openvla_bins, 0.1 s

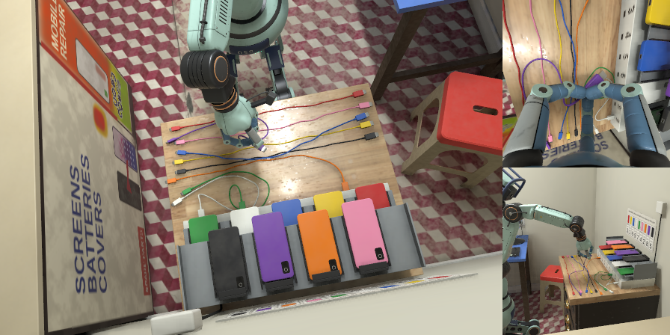R 3 -63 989, 37 51 78, -35 85 -39, 0, tips 0 -8 133, 7 4 130, -6 6 133. Base. Camera 1054, -7 -28 -96

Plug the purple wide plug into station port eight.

111 135 128 130 132 142 0 128 128 128 128 128 128 128 128 128 128 128 128
